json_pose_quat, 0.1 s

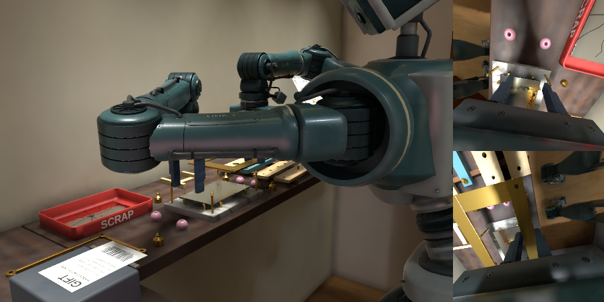R 342 36 952, 0 0 -100, -100 -2 0, 25. L 412 192 915, 1 -1 -100, 100 0 1, 60. Base. Camera -194 821 1191, 60 -76 -23, -79 -62 -2
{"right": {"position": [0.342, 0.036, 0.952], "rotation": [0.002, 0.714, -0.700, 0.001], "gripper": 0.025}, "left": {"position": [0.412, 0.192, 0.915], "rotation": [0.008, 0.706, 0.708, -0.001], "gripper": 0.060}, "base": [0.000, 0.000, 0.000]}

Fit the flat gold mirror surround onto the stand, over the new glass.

{"right": {"position": [0.343, 0.087, 0.953], "rotation": [-0.003, 0.714, -0.700, 0.001], "gripper": 0.000}, "left": {"position": [0.421, 0.246, 0.910], "rotation": [0.004, 0.704, 0.711, 0.003], "gripper": 0.036}}
